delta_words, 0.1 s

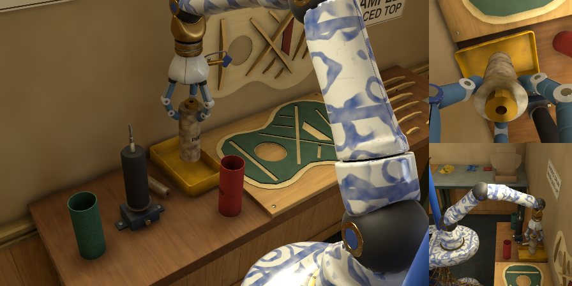R -46 527 843, 0 100 0, -14 0 -99, 46, tips 0 -31 145, 27 15 145, -26 16 146. Base. Camera 706, 1 59 81, 100 -2 0

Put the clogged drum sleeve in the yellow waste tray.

R down 19 close 15t500527488i467482481m533480479 B500500500
